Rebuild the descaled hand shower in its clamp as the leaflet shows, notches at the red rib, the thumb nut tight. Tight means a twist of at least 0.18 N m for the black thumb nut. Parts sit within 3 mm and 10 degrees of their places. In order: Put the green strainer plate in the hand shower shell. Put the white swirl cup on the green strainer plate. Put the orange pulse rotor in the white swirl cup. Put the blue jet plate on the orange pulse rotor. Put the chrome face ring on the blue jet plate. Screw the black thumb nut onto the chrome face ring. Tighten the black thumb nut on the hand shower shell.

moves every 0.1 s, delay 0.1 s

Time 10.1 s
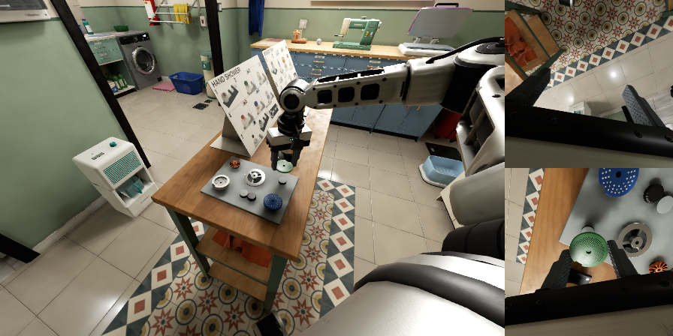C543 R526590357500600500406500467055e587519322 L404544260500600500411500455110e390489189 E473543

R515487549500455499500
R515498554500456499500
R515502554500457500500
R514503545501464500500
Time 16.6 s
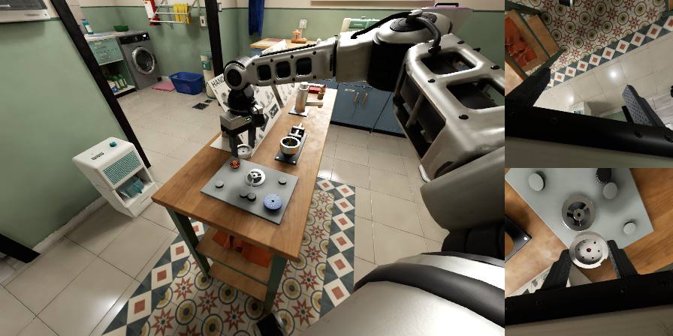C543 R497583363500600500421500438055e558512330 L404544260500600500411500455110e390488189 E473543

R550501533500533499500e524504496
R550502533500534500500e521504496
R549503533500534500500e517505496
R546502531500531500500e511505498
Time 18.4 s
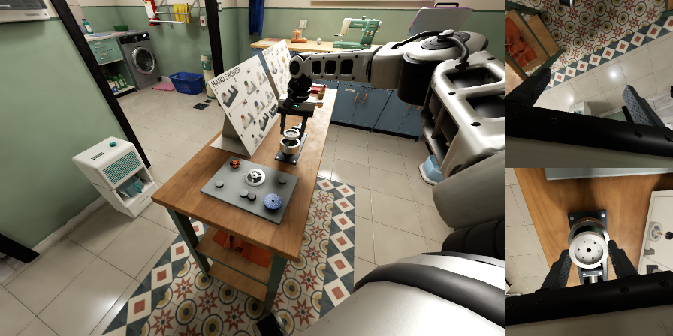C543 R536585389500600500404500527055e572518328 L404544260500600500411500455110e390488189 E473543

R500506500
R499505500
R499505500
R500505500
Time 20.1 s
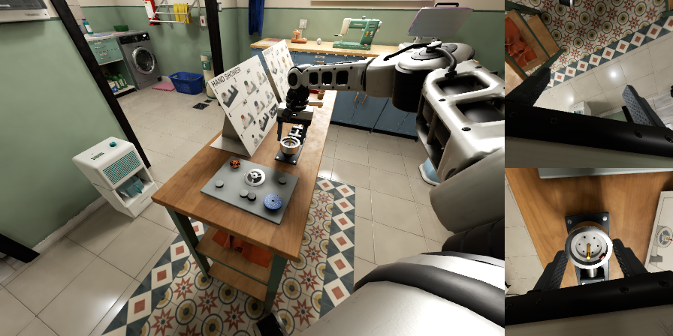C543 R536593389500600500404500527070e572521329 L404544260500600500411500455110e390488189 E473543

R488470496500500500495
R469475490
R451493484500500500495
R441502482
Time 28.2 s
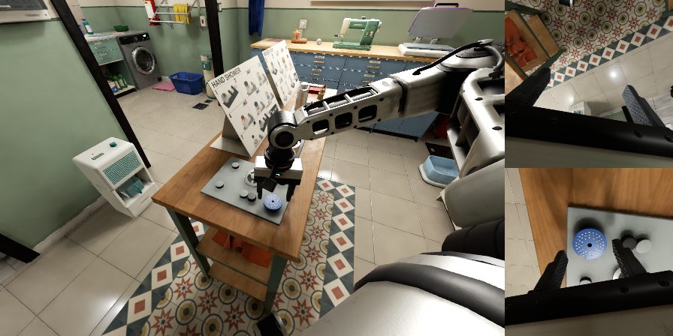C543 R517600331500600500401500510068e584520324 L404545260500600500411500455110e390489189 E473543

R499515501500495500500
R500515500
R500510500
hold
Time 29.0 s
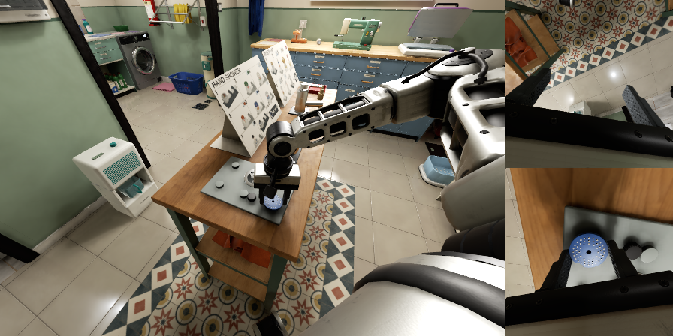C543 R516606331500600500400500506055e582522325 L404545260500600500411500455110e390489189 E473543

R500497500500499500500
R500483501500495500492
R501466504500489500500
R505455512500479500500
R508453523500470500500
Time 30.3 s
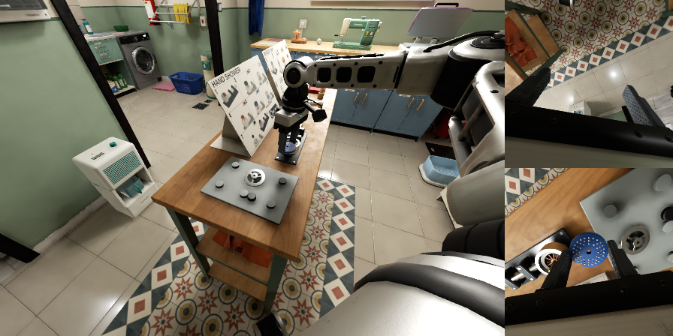C543 R529584368499600499435499424055e583518324 L404544260500600500411500455110e390489189 E473543

R513503538501480499500e478503509
R509502526501487499500
R504501514501493500500
hold
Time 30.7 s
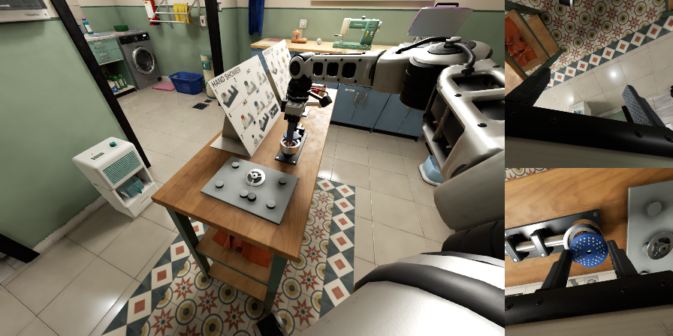C543 R536585388500600499464499407055e574520328 L404545260500600500411500455110e390489189 E473543

hold
hold
R500501500
R500502500
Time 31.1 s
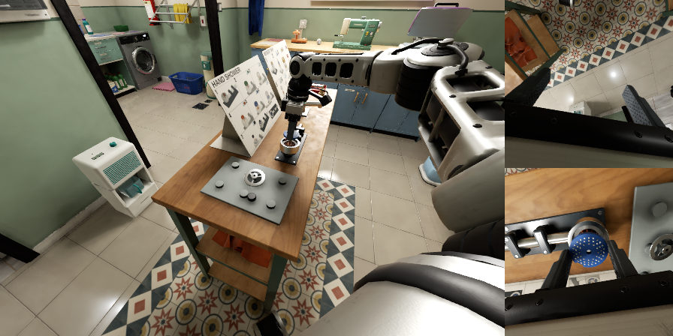C543 R536586389500600500467499406055e573520328 L404545260500600500411500455110e390489189 E473543

R500504500
R500505500
R500506500
R500506500
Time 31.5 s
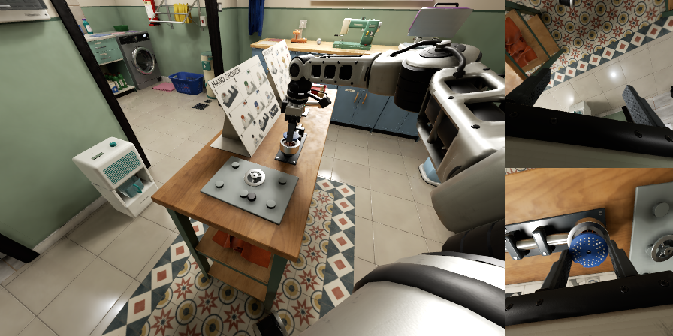C543 R536587389500600500467499406055e573521328 L404545260500600500411500455110e390489189 E473543

R500506500
R500505500
R499505500
R500505500
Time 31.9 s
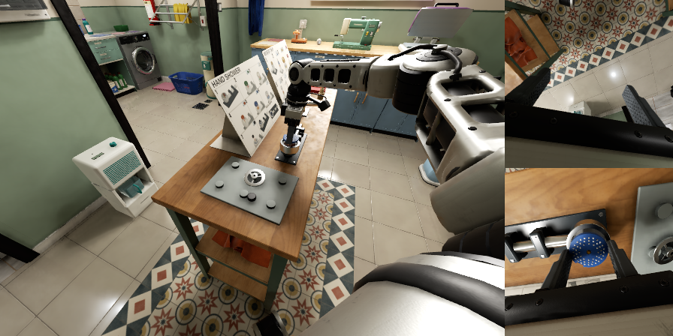C543 R536590389500600500467499406055e573522328 L404545260500600500411500455110e390489189 E473543

R500506500
R500506500
R500505500
R500503500
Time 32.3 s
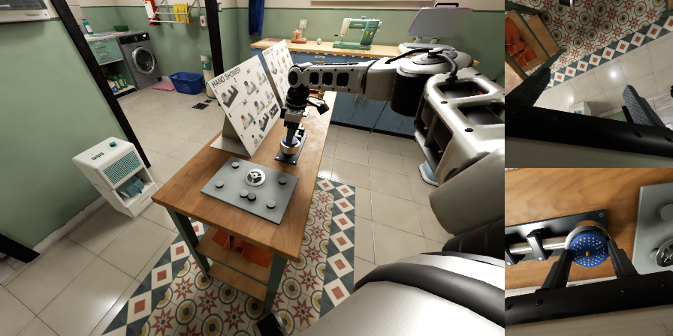C543 R536592389500600499467499406055e572523329 L404545260500600500411500455110e390489189 E473543

R500502500501500500515
hold
hold
hold
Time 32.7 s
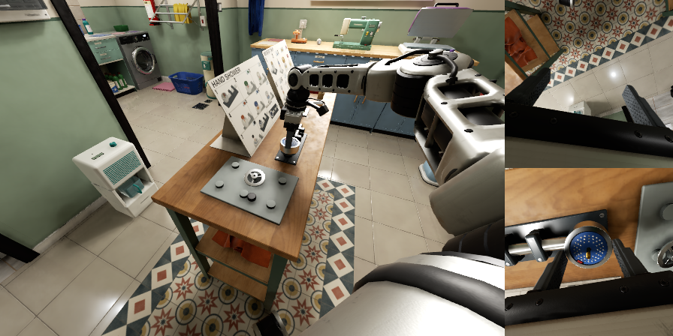C543 R536593389500600500467500406070e573524328 L404545260500600500411500455110e390489189 E473543

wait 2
R498485498
R494472494500500500491
R481476481e504486498
R468491468499500500482e502488498
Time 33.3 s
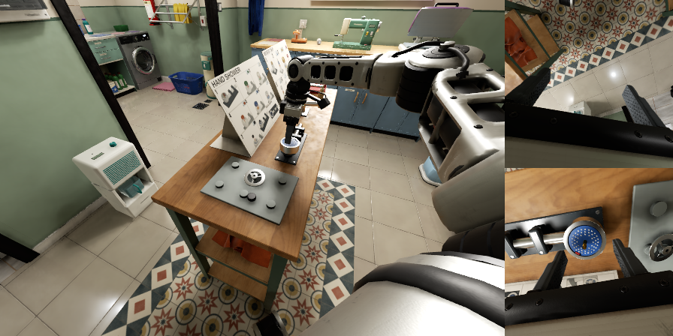C543 R534586387500600501467500406061e574521328 L404545260500600500411500455110e390489189 E473543

R461501462
R460504461500500500492
R460508461
R461511462500500500496e486497504
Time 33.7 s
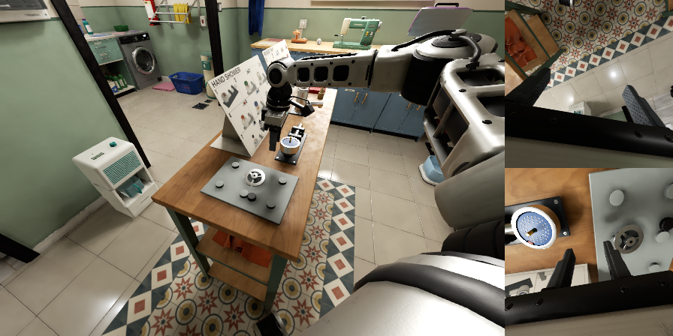C543 R517586371500600500467500406044e574518327 L404545260500600500411500455110e390488189 E473543

R467521468
R474528475
R484528483
R491522491
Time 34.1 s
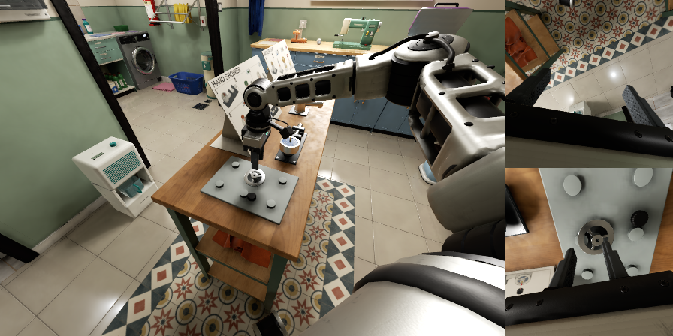C543 R505594359500600501466501406040e568518329 L404544260500600500411500455110e391488189 E473543

R496512497
R499505499
R500500500
hold
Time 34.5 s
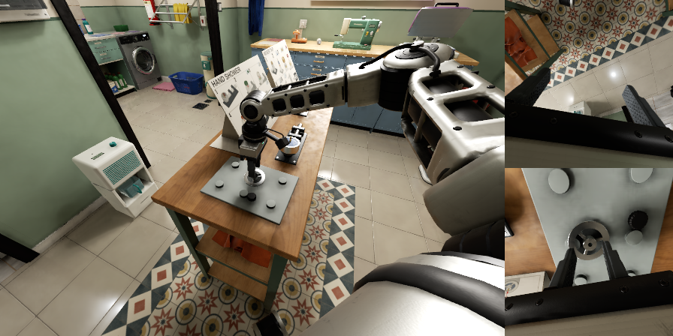C543 R503600357500600500467500406040e566521330 L404544260500600500411500455110e391488189 E473543

hold
hold
R499501499507500497500
R498504497513500494500
R499509498512500495500
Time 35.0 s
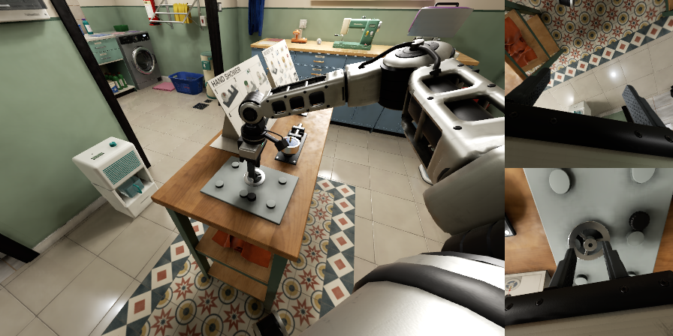C543 R503600356503600507467507406040e565521330 L404544260500600500411500455110e390488189 E473543

R501513500507500497500
R501513501
R500509501e496501501
R500505502
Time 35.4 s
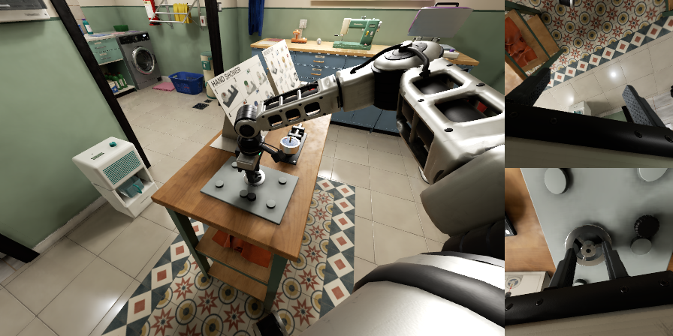C543 R503605356507599516467517407040e563521331 L404544260500600500411500455110e390488189 E473543

R501502501500500500477
hold
hold
R499499500500500500495
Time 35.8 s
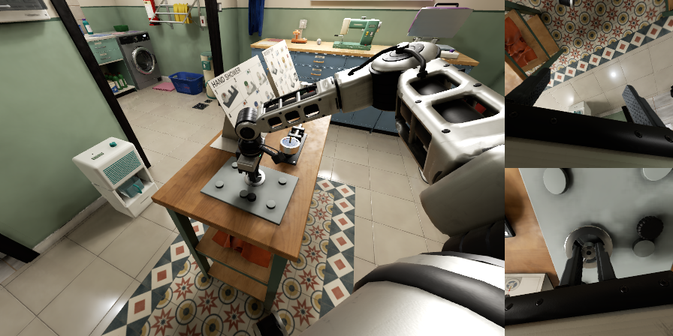C543 R503606357507599516467517407020e562521331 L404545260500600500411500455110e390489189 E473543

R499496500
R500482500498498501500
R502466501495496502500
R507454505491493503500
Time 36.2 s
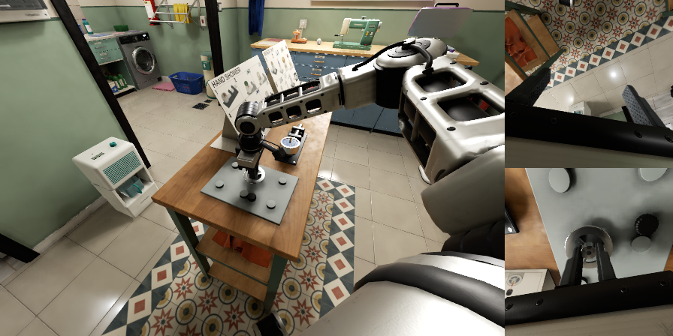C543 R503601357506599514469515406020e563520331 L404545260500600500411500455110e390489189 E473543

R514452512489490504500
R526464525491488503500e519492493
R537481536494487501500e516498494
R542495542498487500500e512506497
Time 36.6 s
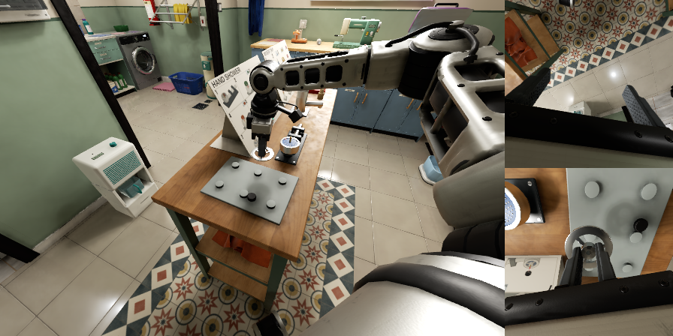C543 R511584364500600501483501401020e571515328 L404545260500600500411500455110e390488189 E473543

R543502543500487500500e508508499
R541504541500488499500e502507500
R538503537501490499500e498506502
R529503529501492499500
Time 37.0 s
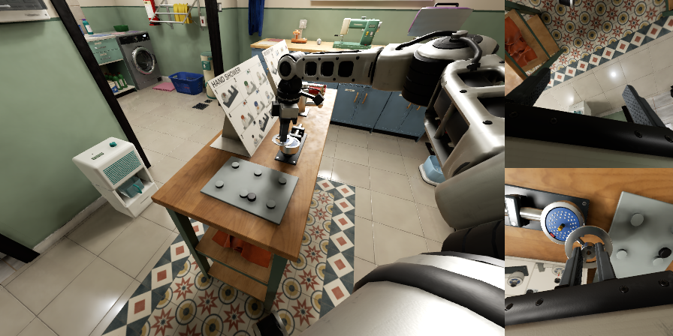C543 R529584382500600499501499400020e574518327 L404544260500600500411500455110e390488189 E473543

R519502520501494500500
R509501510
hold
hold
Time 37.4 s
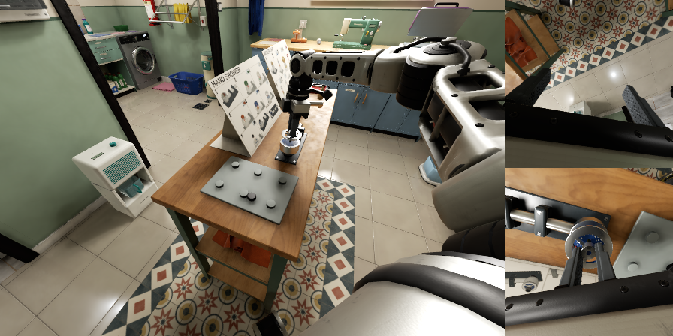C543 R536584389500600500508500400020e573520328 L404544260500600500411500455110e390488189 E473543

hold
hold
R500502500
R500505500
R500506500
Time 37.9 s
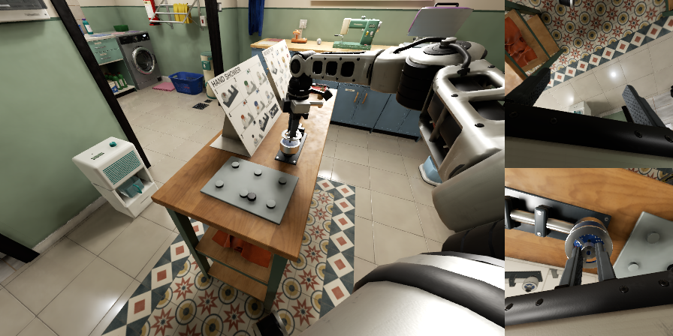C543 R536585389500600500508500400020e573520328 L404544260500600500411500455110e390488189 E473543

R500506500
R500506500
R500506500
R500505500
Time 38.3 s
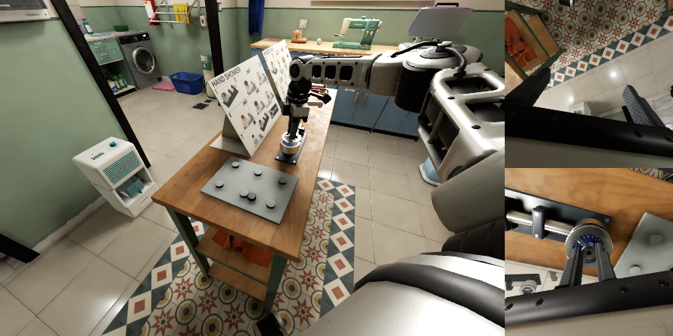C543 R536588389500600500508500400020e573521328 L404544260500600500411500455110e390488189 E473543

R500505500
R500506500
R500506500
R500506500
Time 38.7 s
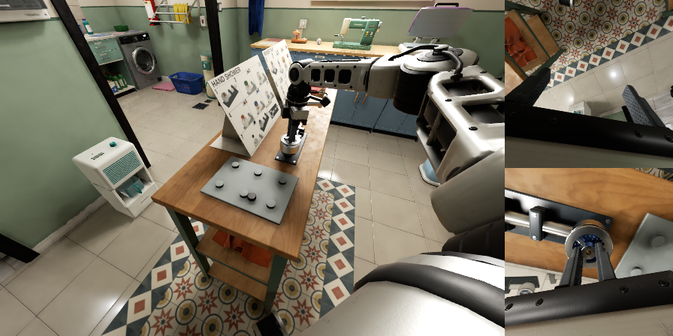C543 R536590389500600500508500400020e573522328 L404544260500600500411500455110e391488189 E473543

R500505500
hold
R500501500500500500520
hold
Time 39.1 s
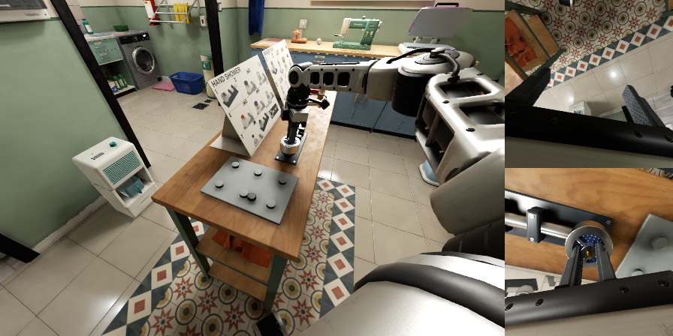C543 R536592389500600500508500400020e573523328 L404544260500600500411500455110e390488189 E473543

hold
hold
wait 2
R497485495500501500500
R492473488500503500500
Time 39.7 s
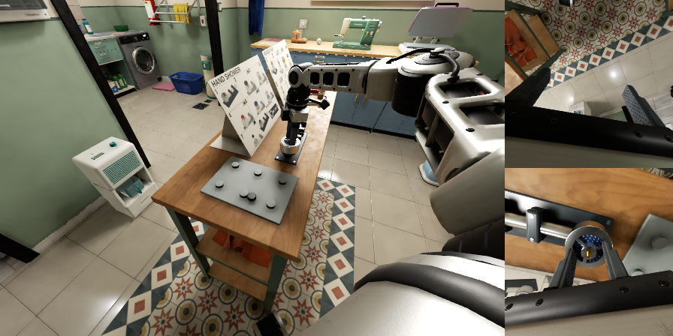C543 R536592389500600500508500400040e573523328 L404544260500600500411500455110e390488189 E473543

R482478473500507500500e511483494
R472493458500510500500
R467502451500512500500
R467504450499513500500
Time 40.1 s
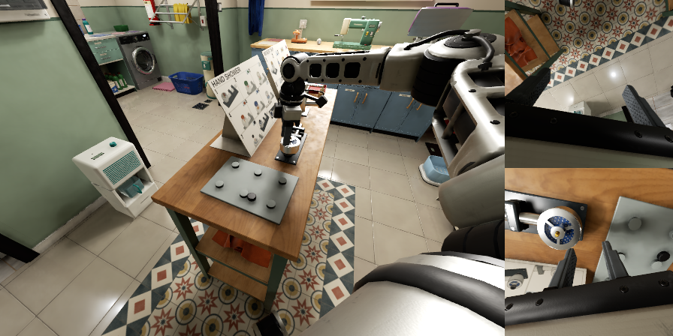C543 R529584378500600501499501400040e578517326 L404544260500600500411500455110e390488189 E473543

R467504450499513500500
R466504450499513500500e495494501
R466506450499513500500e488494504
R468511452499513500500e483497506
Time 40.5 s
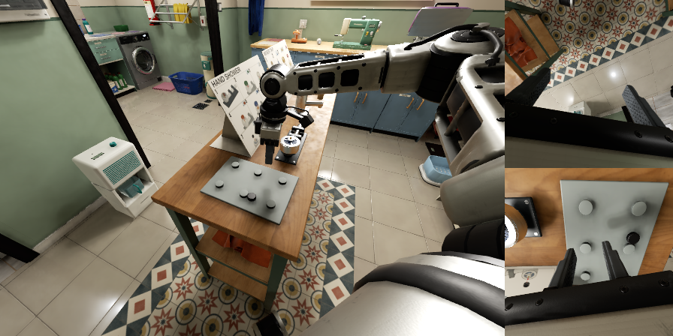C543 R514586357500600501480501402040e578516326 L404544260500600500411500455110e390488189 E473543

R472522459499512500500e482502507
R478531467500510501500
R486531479500507501500
R493525489499504500500
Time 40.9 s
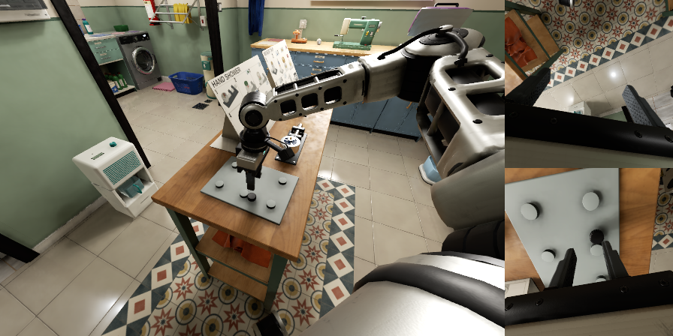C543 R502596338500600500462501407040e570516328 L404545260500600500411500455110e391489189 E473543

R497513496499502500500
R499504499
R500500500
hold
R500502500
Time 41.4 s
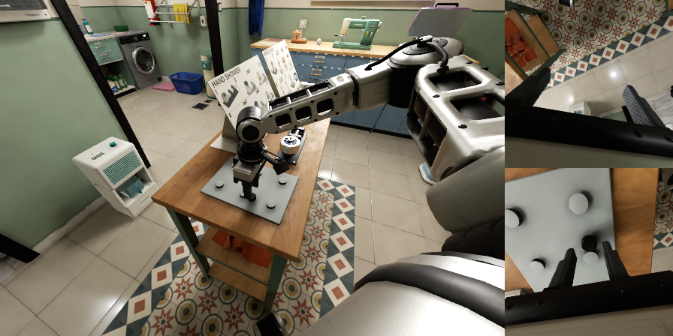C543 R501601336500600500459500409040e567519330 L404545260500600500411500455110e390489189 E473543

R500510500
R500519500
R500518500
R500511500
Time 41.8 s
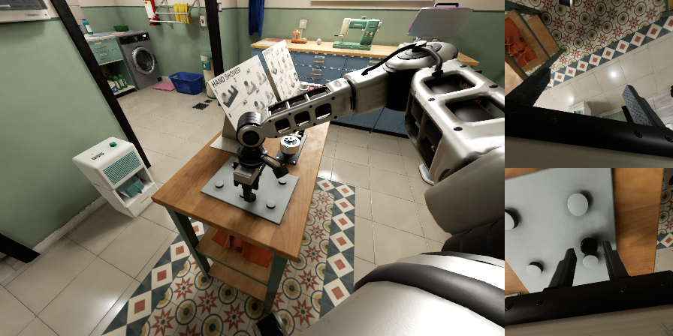C543 R501605336500600500460500409040e567522330 L404545260500600500411500455110e390489189 E473543

R500505500
R500502500500500500481
hold
hold
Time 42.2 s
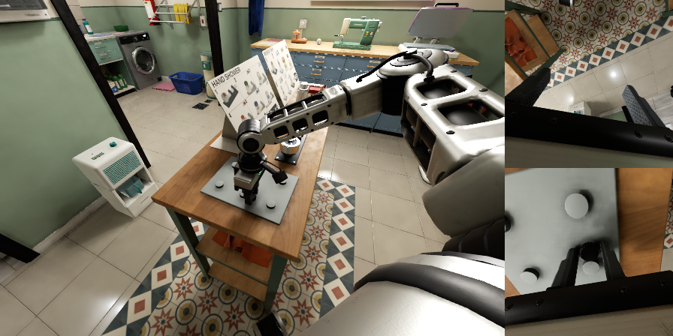C543 R501608336500600500459500409026e566523330 L404545260500600500411500455110e390489189 E473543

R500500500500500500492
R500497500500499500500
R501484501500493500500e504489498
R502468502500485500500e508482496
R504456505500472500500e512480494
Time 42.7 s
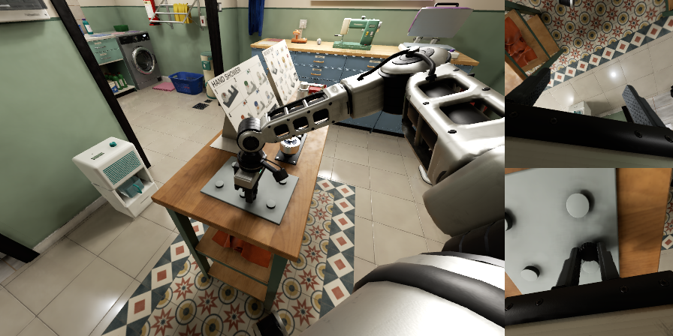C543 R501606336500600500463500407026e566521330 L404545260500600500411500455110e390489189 E473543

R507452511500460500500e515482493
R514461521500453500500e517489493
R520474531500451500500e518495493
R526487540500451500500
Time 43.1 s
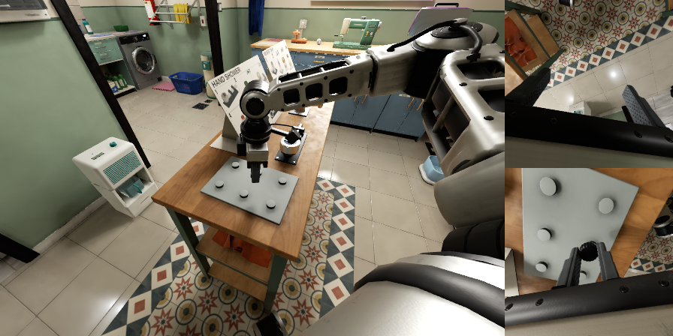C543 R503589340500600500507500400026e573514327 L404544260500600500411500455110e390488189 E473543

R530495545501451499500
R532500547501451500500
R532502548501452500500
R531503548501453500500e500505501
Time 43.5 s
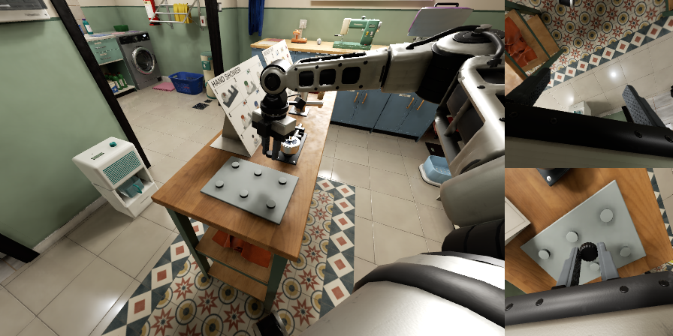C543 R516584360500600499577500436026e579517325 L404544260500600500411500455110e390489189 E473543

R530503546501454499500
R528502543501457499500
R526502540501461500500
R520502531501469500500
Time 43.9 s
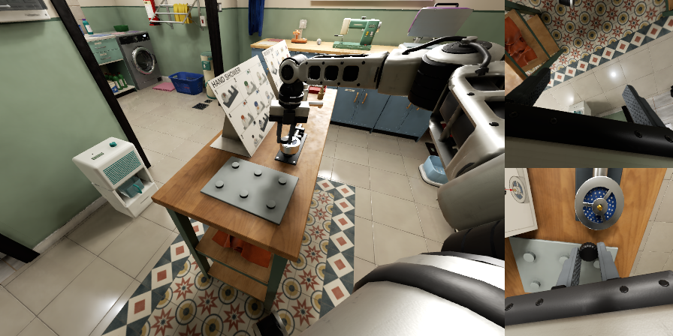C543 R529585379500600499600500496026e577520326 L404545260500600500411500455110e390489189 E473543

R514502521501478500500
R507501511501488500500
R502500504500495500500
hold
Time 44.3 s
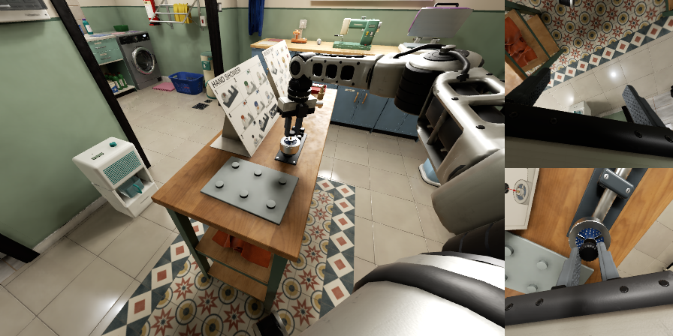C543 R536586389500600500595500530026e574522328 L404545260500600500411500455110e390489189 E473543

hold
hold
R500502500
R500504500
R500505500
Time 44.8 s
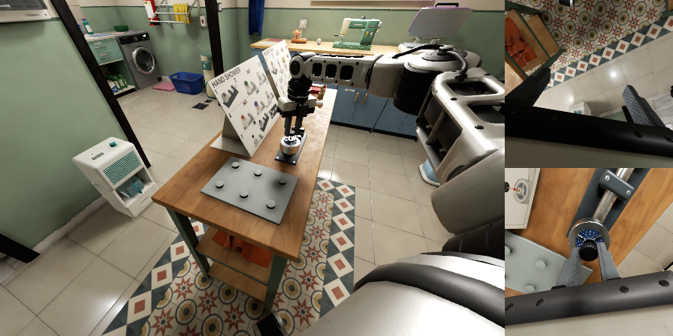C543 R536586389500600500595500531026e574523328 L404545260500600500411500455110e390489189 E473543

R500504500
R500504500
R500504500
R500503500
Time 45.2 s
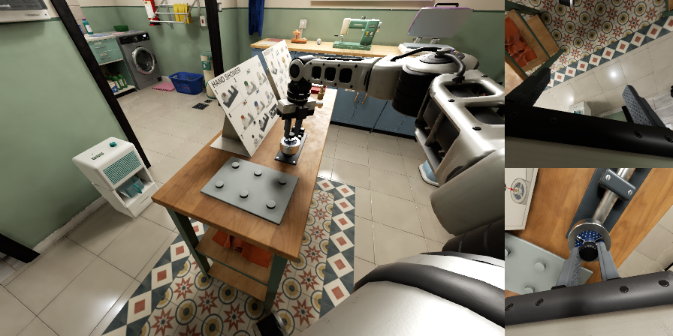C543 R536587389500600500595500531026e574523328 L404545260500600500411500455110e390489189 E473543

R500503500
hold
hold
R499501501500525500500e498496500
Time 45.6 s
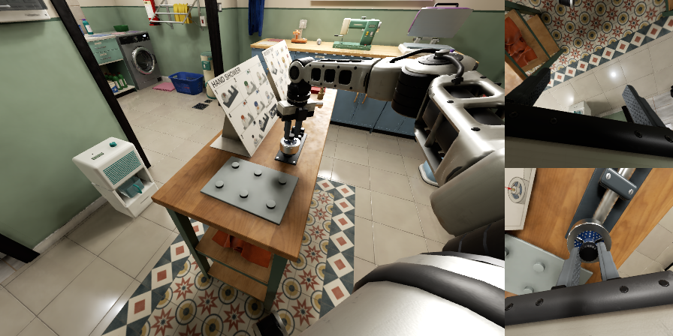C543 R536588389500600500595500531026e574524328 L404545260500600500411500455110e390489189 E473543

R499501501500550500500
R499501501500559500500
R500501501500560500500e499497500
R500501501500561500500
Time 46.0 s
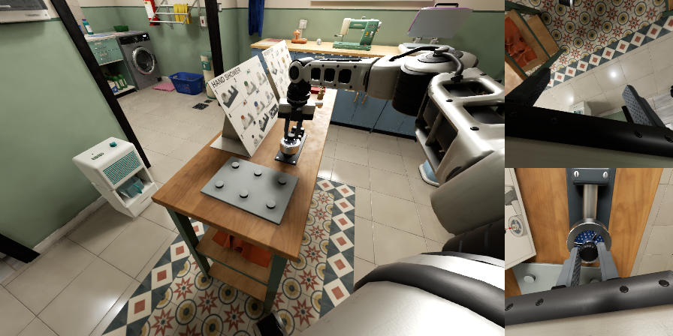C543 R536589389500600500597500475026e573523328 L404545260500600500411500455110e390489189 E473543

R500501501500561500500
R500501501500560500500e499498500
R500501501500560500500
R500501501500561500500
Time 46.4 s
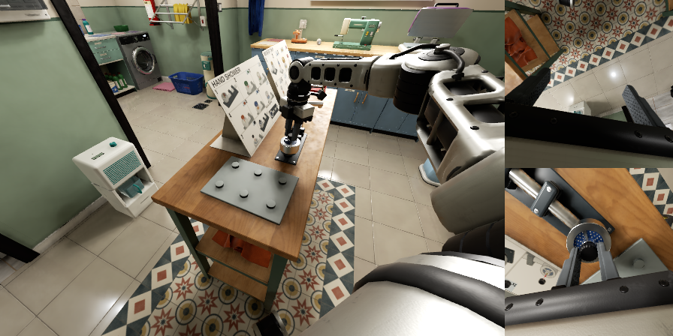C543 R536588389500600500542500409026e573522328 L404544260500600500411500455110e390489189 E473543

R500501501500561500500e498496500
R500501500500560500500
R500501500500560500500
R500501500500560500500e498497501
